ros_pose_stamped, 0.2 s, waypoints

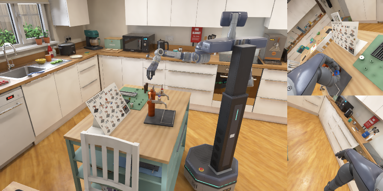R 330 -405 255, 0 0 -100, 100 0 0, 96, tips 15 -12 123, 21 106 124, 4 106 125, -13 107 122, -28 104 102. L 322 552 293, 0 0 -100, 57 -82 0, 12, tips 14 -32 125, 24 -57 125, 6 -60 125, -10 -42 56, -22 -42 51. Base. Camera -1194 1183 877, 85 -32 -42, -35 -94 0
right_pose: {position: {x: 0.3301, y: -0.4051, z: 0.2555}, orientation: {x: -0.707, y: -0.707, z: 0.000, w: 0.001}}
right_gripper: {position: 0.0960}
right_thumb: {thumb_x: 0.0150, thumb_y: -0.0120, thumb_z: 0.1231}
right_index: {index_x: 0.0211, index_y: 0.1056, index_z: 0.1242}
right_middle: {middle_x: 0.0040, middle_y: 0.1063, middle_z: 0.1253}
right_ring: {ring_x: -0.0125, ring_y: 0.1067, ring_z: 0.1216}
right_little: {little_x: -0.0281, little_y: 0.1044, little_z: 0.1022}
left_pose: {position: {x: 0.3223, y: 0.5521, z: 0.2933}, orientation: {x: 0.955, y: 0.297, z: 0.002, w: 0.002}}
left_gripper: {position: 0.0118}
left_thumb: {thumb_x: 0.0143, thumb_y: -0.0320, thumb_z: 0.1245}
left_index: {index_x: 0.0242, index_y: -0.0574, index_z: 0.1254}
left_middle: {middle_x: 0.0061, middle_y: -0.0603, middle_z: 0.1251}
left_ring: {ring_x: -0.0105, ring_y: -0.0424, ring_z: 0.0560}
left_little: {little_x: -0.0218, little_y: -0.0416, little_z: 0.0512}
base: {forward: 0.0000, left: 0.0000, turn_left: 0.000}

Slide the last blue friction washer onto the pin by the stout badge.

right_pose: {position: {x: 0.3302, y: -0.4049, z: 0.2554}, orientation: {x: -0.707, y: -0.707, z: 0.000, w: 0.001}}
left_pose: {position: {x: 0.2899, y: 0.5420, z: 0.3161}, orientation: {x: 0.927, y: 0.375, z: 0.002, w: 0.001}}
left_gripper: {position: 0.0000}
left_thumb: {thumb_x: 0.0172, thumb_y: -0.0440, thumb_z: 0.1205}
left_index: {index_x: 0.0222, index_y: -0.0509, index_z: 0.1238}
left_middle: {middle_x: 0.0060, middle_y: -0.0553, middle_z: 0.1232}
left_ring: {ring_x: -0.0107, ring_y: -0.0427, ring_z: 0.0556}
left_little: {little_x: -0.0213, little_y: -0.0417, little_z: 0.0518}
base: {forward: 0.0001, left: -0.0002, turn_left: 0.000}
